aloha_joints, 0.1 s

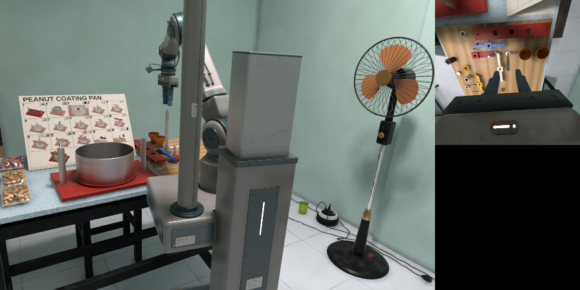R joints -24 31 -27 82 14 71 -109, 612 59 247, 0 0 -100, 97 26 0, 35. Torso joints 401. Base. Camera -785 360 489, 89 -36 -29, -35 -93 7
[-0.421, 0.534, -0.470, 1.432, 0.245, 1.237, -1.907, 0.32, 0.401, 0.000, 0.000, 0.000]

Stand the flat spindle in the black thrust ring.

[-0.420, 0.538, -0.467, 1.447, 0.246, 1.212, -1.907, 0.32, 0.401, 0.000, 0.000, 0.000]
